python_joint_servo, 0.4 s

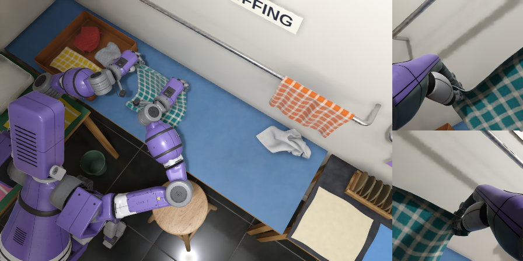R joints 135 56 -76 112 38 -72 64, 666 -218 1001, 55 -5 -83, 83 -8 56, 0, tips 14 47 124, 22 53 126, 3 49 127, -12 47 121. L joints 123 16 -61 97 22 -86 58, 682 -21 1002, 56 -4 -83, -83 7 -56, 0, tips 15 -43 124, 22 -50 126, 4 -47 125, -13 -47 121. Torso joints 219. Base. Camera 159 -567 2126, 31 17 -93, 49 -87 1
right.servo_j([2.360, 0.970, -1.318, 1.952, 0.672, -1.258, 1.122])
right.gripper.move(0.000)
right.move_thumb(0.014, 0.047, 0.124)
right.move_index(0.022, 0.053, 0.126)
right.move_middle(0.003, 0.049, 0.127)
right.move_ring(-0.012, 0.047, 0.121)
left.servo_j([2.152, 0.280, -1.064, 1.694, 0.381, -1.497, 1.019])
left.gripper.move(0.000)
left.move_thumb(0.015, -0.043, 0.124)
left.move_index(0.022, -0.050, 0.126)
left.move_middle(0.004, -0.047, 0.125)
left.move_ring(-0.013, -0.047, 0.121)
torso.move(0.219)
base.move(0.000, 0.000, 0.000)

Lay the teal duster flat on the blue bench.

right.servo_j([2.332, 0.921, -1.374, 1.824, 0.662, -1.167, 1.107])
right.move_thumb(0.020, 0.082, 0.103)
right.move_index(0.018, 0.029, 0.114)
right.move_middle(0.005, 0.035, 0.119)
right.move_ring(-0.012, 0.048, 0.121)
left.servo_j([2.131, 0.253, -1.098, 1.551, 0.388, -1.386, 1.005])
left.move_thumb(0.020, -0.079, 0.103)
left.move_index(0.018, -0.026, 0.113)
left.move_middle(0.005, -0.036, 0.118)
left.move_ring(-0.013, -0.048, 0.121)
torso.move(0.218)
